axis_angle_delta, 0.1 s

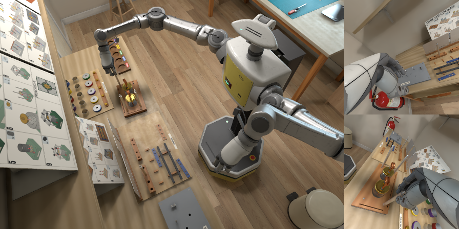R 673 -507 1031, -1 -1 -100, 30 95 -1, 4, tips 17 38 133, 26 60 135, 7 57 134, -11 43 69. L 428 361 1254, 0 0 -100, -96 -26 0, 35, tips 14 -25 134, 26 -77 136, 7 -77 135, -11 -43 71. Base. Camera 659 554 2061, -15 -50 -85, -90 42 -8

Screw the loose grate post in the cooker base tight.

right position: -0.2 -0.1 0.1; rotation: 0.01 -0.01 -1.00 28.3; gripper: 0.0; thumb: 0.1 1.1 -0.3; index: -0.1 -0.6 -0.2; middle: 0.0 -0.3 -0.1; ring: 0.0 0.0 -0.3
left position: -0.2 -0.1 0.1; rotation: 0.60 -0.79 0.12 0.1; gripper: 3.5; thumb: -0.1 0.0 0.0; index: 0.0 0.1 0.0; ring: 0.0 0.0 0.0
base: 0.0 0.0 0.1
